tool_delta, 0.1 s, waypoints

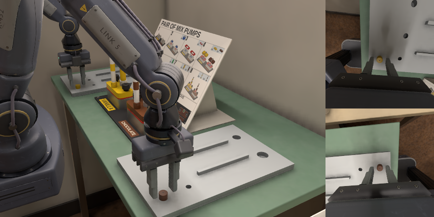R -4 412 501, -1 100 0, -88 0 -47, 34. L -339 414 1138, 0 100 0, 88 0 47, 34. Base. Camera 439, 0 42 91, 100 1 0

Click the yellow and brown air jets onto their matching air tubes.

R499500510499501501500 L499500510500500501500 B500501500
